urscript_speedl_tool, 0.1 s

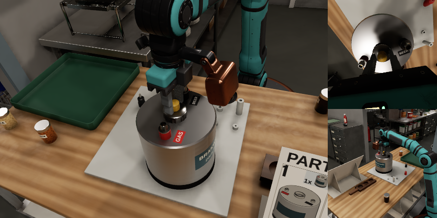R -22 411 436, -1 100 0, 55 1 83, 36. Base. Camera 652, -8 70 71, 99 11 0

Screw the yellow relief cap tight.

speedl(in_tool([0.000, 0.000, 0.000, 0.01, 0.00, -0.81]), a=5)
rq_move(172)
set_base([0.000, 0.000, 0.00])
